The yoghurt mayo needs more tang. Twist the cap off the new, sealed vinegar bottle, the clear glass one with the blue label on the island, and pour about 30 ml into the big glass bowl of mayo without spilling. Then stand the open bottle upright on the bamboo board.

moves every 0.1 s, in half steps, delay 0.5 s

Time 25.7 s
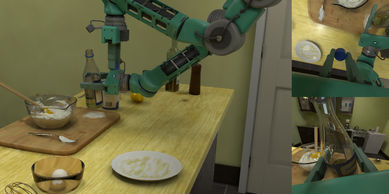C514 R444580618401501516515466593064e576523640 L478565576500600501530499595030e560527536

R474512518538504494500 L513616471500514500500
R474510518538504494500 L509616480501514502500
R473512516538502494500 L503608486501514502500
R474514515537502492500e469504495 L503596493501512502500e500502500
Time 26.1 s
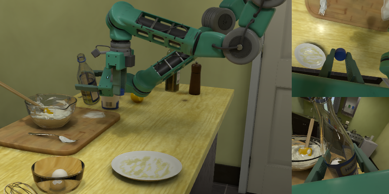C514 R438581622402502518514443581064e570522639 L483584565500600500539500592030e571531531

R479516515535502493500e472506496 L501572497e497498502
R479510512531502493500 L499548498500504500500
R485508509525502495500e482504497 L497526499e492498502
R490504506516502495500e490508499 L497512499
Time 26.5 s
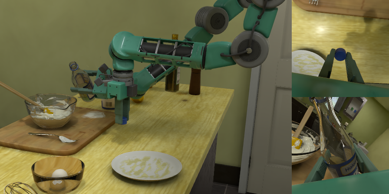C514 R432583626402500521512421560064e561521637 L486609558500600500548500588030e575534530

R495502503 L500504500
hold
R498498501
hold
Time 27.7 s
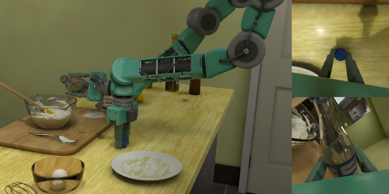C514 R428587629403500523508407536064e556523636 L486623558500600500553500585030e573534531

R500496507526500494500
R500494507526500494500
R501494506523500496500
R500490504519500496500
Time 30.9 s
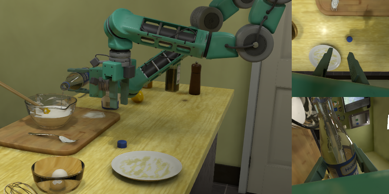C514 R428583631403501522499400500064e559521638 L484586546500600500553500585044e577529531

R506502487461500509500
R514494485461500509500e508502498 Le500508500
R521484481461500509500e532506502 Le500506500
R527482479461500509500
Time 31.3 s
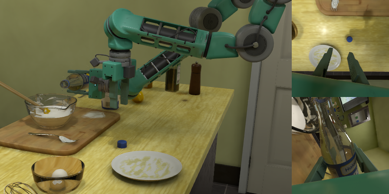C514 R428584630403500522503401516064e558522637 L484586546500600500553500585044e577529531

R531480477461500509500
R530480475459500510500
R529480474459500510500
R529482474459500510500
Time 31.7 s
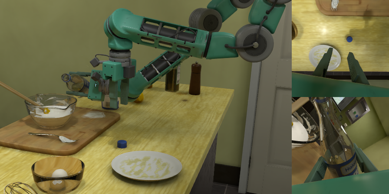C514 R429585628403500522509410542064e558523637 L484586546500600500553500585044e577529531

R530488473461500509500
R529492471461500509500
R528496469461500509500
R525498469459500510500
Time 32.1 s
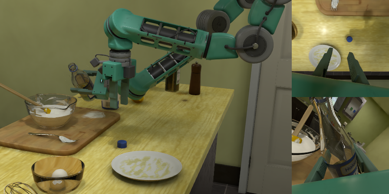C514 R435582624403501522514425565064e566525638 L484586546500600500553500585044e577530531

R525506469459500510500
R524512467461500509500
R520516467461500509500
R517518469461500509500
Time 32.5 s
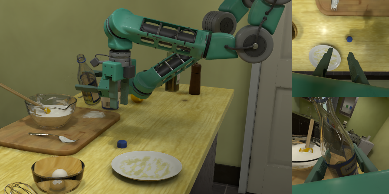C514 R441580618403501522519447582064e572526638 L484586546500600500553500585044e577530531

R512522474467500508500
R509524480474500506500
R503522489484500505500
R500520496492500502500
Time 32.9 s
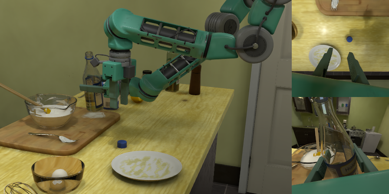C514 R446581612403501522521472594064e574527638 L484586546500600500553500585044e577530531

R500514500497500499500
R500510500
hold
hold
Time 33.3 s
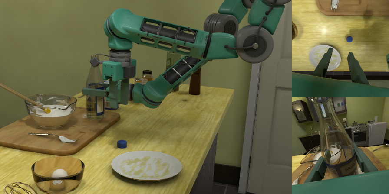C514 R449586607403500522522496597064e573528635 L484586546500600500553500585044e577530531

hold
hold
hold
hold
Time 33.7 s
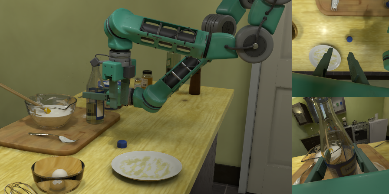C514 R449589606403500522522500597064e571528634 L484586546500600500553500585044e577530531

hold
hold
R500498500
hold
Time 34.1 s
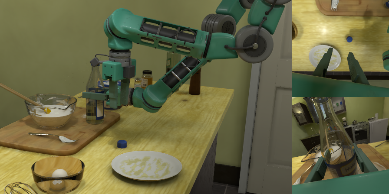C514 R449589606402500522522500598064e571528633 L484586546500600500553500585044e577530531

hold
hold
hold
R500498500
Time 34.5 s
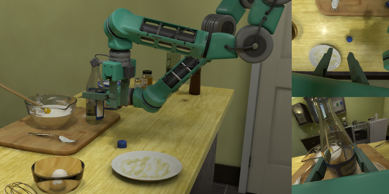C514 R449589606402500522522500598064e571528633 L484586546500600500553500585044e577530531

hold
hold
hold
R500500500500500500516
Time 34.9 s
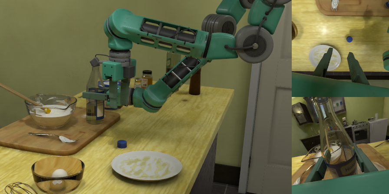C514 R449589606403500522522500597064e571528634 L484586546500600500553500585044e577530531

hold
hold
hold
hold
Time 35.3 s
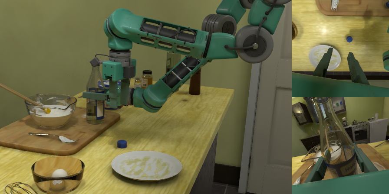C514 R449589606403500522522500597064e571528634 L484586546500600500553500585044e577530531

hold
R500502500
hold
R503502501500500500510
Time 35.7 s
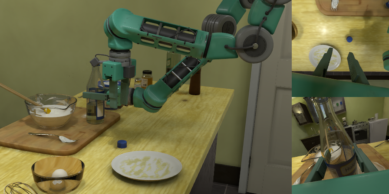C514 R449589606403500522522500597064e571528634 L484586546500600500553500585044e577530531

R511502498
R526502496
R543498491
R560494488
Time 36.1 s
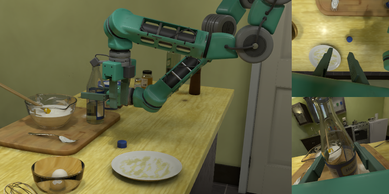C514 R449589606403500522522500597080e571528634 L484586546500600500553500585044e577530531

R574488484
R582482481
R585474479
R578468482
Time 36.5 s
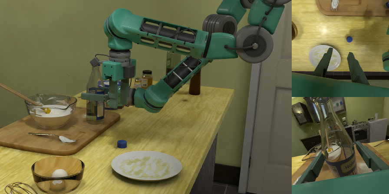C514 R452589606403500522522500597090e574529635 L484586546500600500553500585044e577530531

R567466483
R553470487
R537478492
R522484494
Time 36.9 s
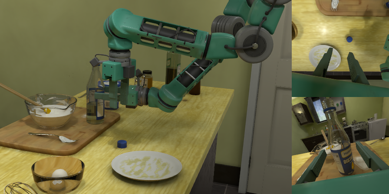C514 R466586603402501522522500598090e585529641 L484586546500600500553500585044e577530531

hold
hold
hold
hold
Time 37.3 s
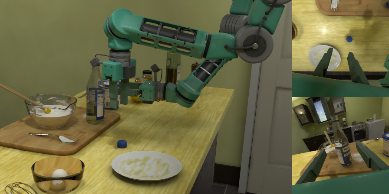C514 R478581600402501522522500598090e590528646 L484586546500600500553500585044e577530531

hold
hold
hold
hold
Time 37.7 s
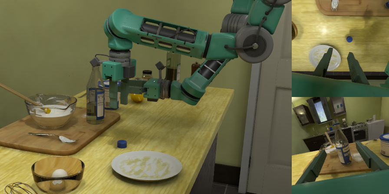C514 R481579599402500522522500598090e592528648 L484586546500600500553500585044e577530531

hold
hold
hold
hold
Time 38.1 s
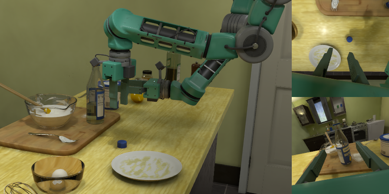C514 R481579599403500522522500597090e592528648 L484586546500600500553500585044e577530531

hold
hold
hold
hold
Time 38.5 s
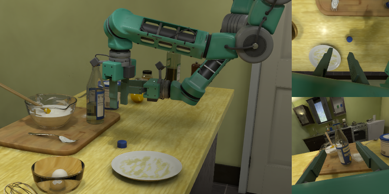C514 R481579599403500522522500597090e592528648 L484586546500600500553500585044e577530531

hold
hold
hold
hold
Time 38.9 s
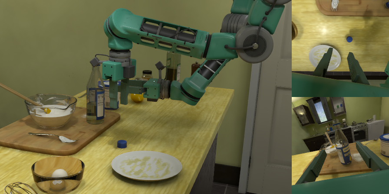C514 R481579599403500522522500597090e592528648 L484586546500600500553500585044e577530531

hold
hold
hold
hold
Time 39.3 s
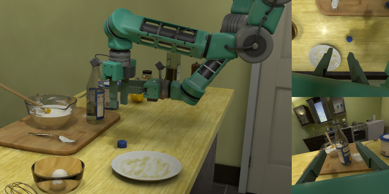C514 R481579599403500522522500597090e592528648 L484586546500600500553500585044e577530531

done
